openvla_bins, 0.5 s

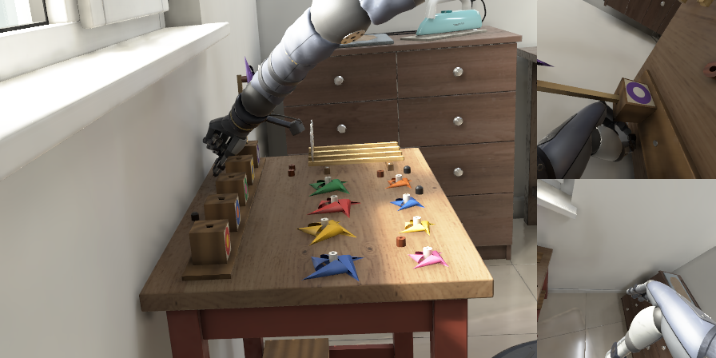R 339 -496 1565, 8 95 29, -76 -13 64, 96, tips 15 -12 123, 21 106 124, 4 106 125, -13 107 122, -28 104 102. L -110 -24 1423, -46 85 25, 17 36 -92, 1, tips 14 -35 125, 16 -60 126, 6 -44 68, -10 -41 60, -21 -40 55. Base. Camera 393, -8 -95 -29

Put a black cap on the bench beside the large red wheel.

128 128 128 128 128 128 255 128 128 128 128 128 128 128 128 128 128 128 128 128 128 128 135 101 95 128 128 128 0 127 129 128 128 128 128 128 128 129 128 128 128 128 128 128 128 128 128
